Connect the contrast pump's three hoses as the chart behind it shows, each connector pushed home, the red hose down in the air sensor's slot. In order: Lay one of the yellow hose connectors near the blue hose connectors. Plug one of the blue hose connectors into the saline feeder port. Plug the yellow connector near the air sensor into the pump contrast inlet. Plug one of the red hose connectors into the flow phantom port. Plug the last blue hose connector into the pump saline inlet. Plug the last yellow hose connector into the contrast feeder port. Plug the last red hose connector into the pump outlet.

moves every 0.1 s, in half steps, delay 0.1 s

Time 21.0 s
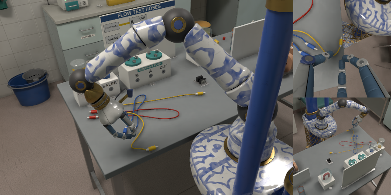C535 R475659423550587501502500400018t500466647i508504647m493504647e515568435

R536538487500466500500
R528530491500474500500
R520520495500482500500
R510510496500490500500
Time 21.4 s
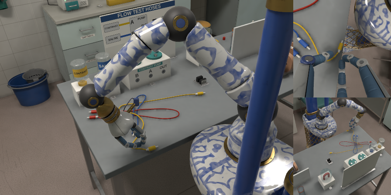C535 R481666421549587511522500402018t500466647i508504647m493504647e516567433

hold
hold
hold
R510504502
R522512507
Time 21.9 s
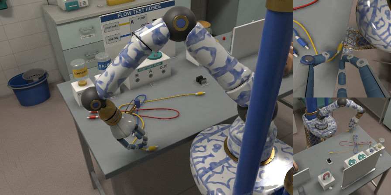C535 R482666420549587512524500403018t500466647i508504647m493504647e516567433

R534522509500498500500
R536528509500496500500
R524532507
R510534502
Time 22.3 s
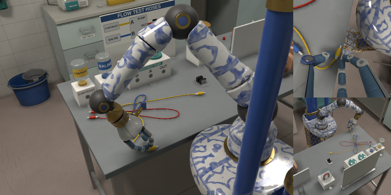C535 R488671422549586513526500403018t500466647i508504647m493504647e517566434

R502528500
R502518500
R502508500500500502500
R500504500
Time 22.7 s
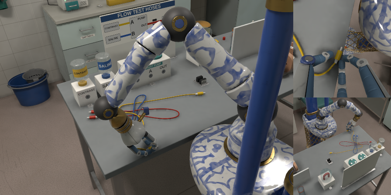C535 R489677422549586513526500403018t500466647i508504647m493504647e516568435

hold
hold
R500502500m500501499
R500504500
R500504500
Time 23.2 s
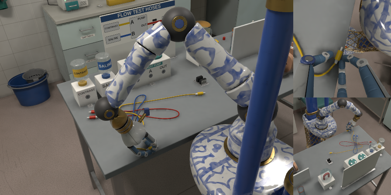C535 R489677422548587513526500403017t500466647i508504647m493504646e515568435

Rm500501501
Rm499501502
Rm498502503
Rt500503500i497498500m500499501
R502504502t500505500i495497500m502498501
Rt500505500
